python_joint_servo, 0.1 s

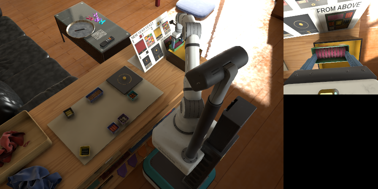R joints 45 50 71 0 59 -45, 535 -473 154, 0 -1 -100, 1 -100 1, 95. Torso joints 494. Base. Camera -212 643 1308, 42 -41 -81, -70 -71 0
arm.servo_j([0.783, 0.871, 1.233, -0.005, 1.028, -0.788])
arm.gripper.move(0.095)
torso.move(0.494)
base.move(0.000, 0.000, 0.000)

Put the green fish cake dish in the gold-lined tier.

arm.servo_j([0.784, 0.887, 1.250, -0.005, 0.996, -0.789])
arm.gripper.move(0.099)
